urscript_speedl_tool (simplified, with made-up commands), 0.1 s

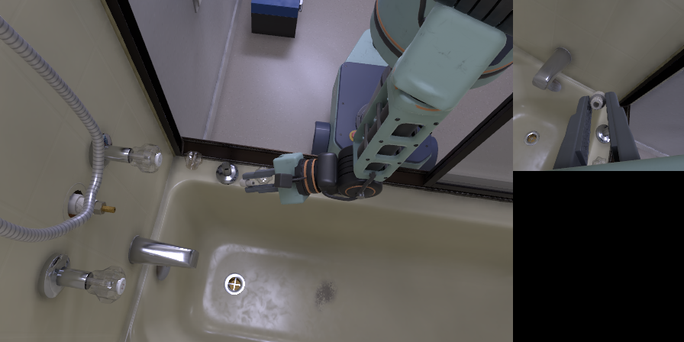R -30 691 275, -90 42 8, -19 -55 81, 16. Camera 1373, 0 92 40, 100 0 0

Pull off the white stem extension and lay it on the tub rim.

speedl(in_tool([-0.176, -0.002, 0.006, 0.26, -0.57, 0.45]), a=5)
rq_move(255)
